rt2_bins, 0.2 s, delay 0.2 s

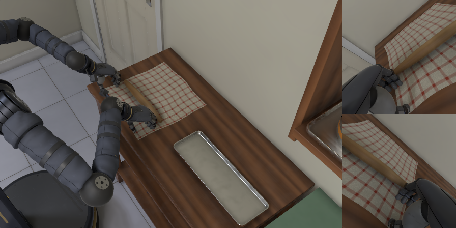R 466 -300 827, 1 0 -100, 99 -15 1, 42, tips 14 18 125, 21 75 126, 4 75 125, -13 76 122, -28 78 109. L 508 -49 828, 2 0 -100, -99 15 -2, 42, tips 15 -19 124, 21 -75 125, 4 -76 125, -12 -76 122, -28 -78 109. Base. Camera -47 -1044 1955, 43 48 -76, 73 -69 -2

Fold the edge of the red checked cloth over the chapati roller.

0 128 128 127 128 128 128 142 128 128 128 128 128 128 128 128 128 128 128 128 128 128 128 128 128 127 128 128 128 144 128 128 128 128 128 128 128 128 128 128 128 128 128 128 128 128 128 128
